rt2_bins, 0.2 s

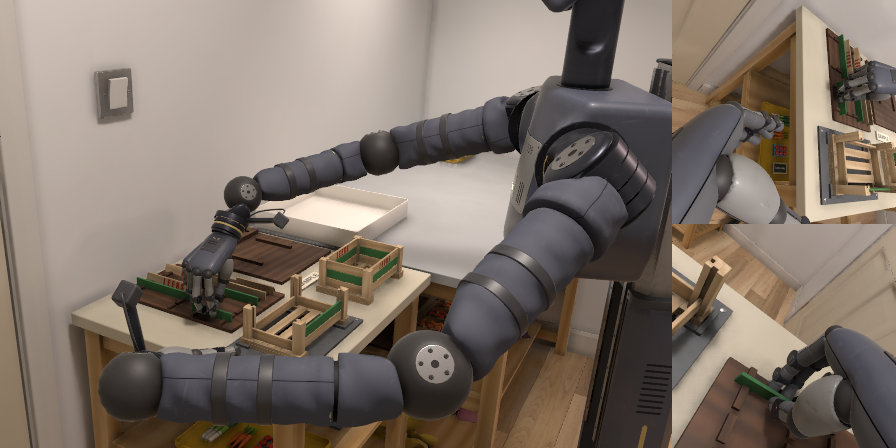R 645 -34 28, 3 7 -100, 37 92 8, 0, tips 15 39 124, 24 54 126, 6 55 125, -10 40 64, -21 39 58. L 567 279 112, -50 -83 -26, -81 33 49, 96, tips 15 12 123, 21 -106 124, 4 -106 125, -13 -107 122, -28 -104 102. Camera 314 1068 609, 9 -94 -34, -99 -11 4

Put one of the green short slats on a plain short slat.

0 123 132 141 128 128 128 254 128 128 128 128 128 128 128 127 128 128 128 127 128 128 127 128 128 128 128 128 128 0 128 128 128 128 128 128 128 128 128 128 128 128 128 128 128
